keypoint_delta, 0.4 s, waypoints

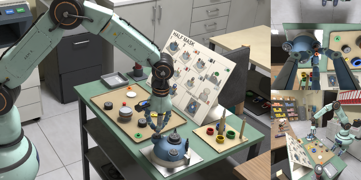R 104 780 1038, 0 100 2, -4 -2 100, 11, tips 0 -11 147, 13 7 148, -13 7 147. Base. Camera 896, 1 52 86, 100 -3 0

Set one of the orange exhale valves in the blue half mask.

R501518495496500522497498500t500504499i493497497m507497497
